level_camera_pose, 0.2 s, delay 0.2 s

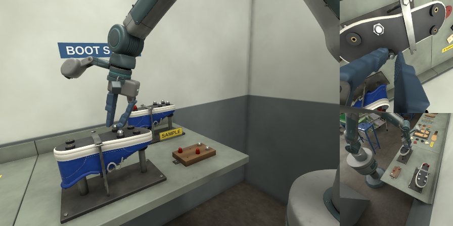R -196 153 526, -32 95 4, -94 -32 10, 20. Camera 353, -2 25 97, 100 7 0
R451538382468595504406468510020

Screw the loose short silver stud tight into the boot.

R452539380477595477433468433020
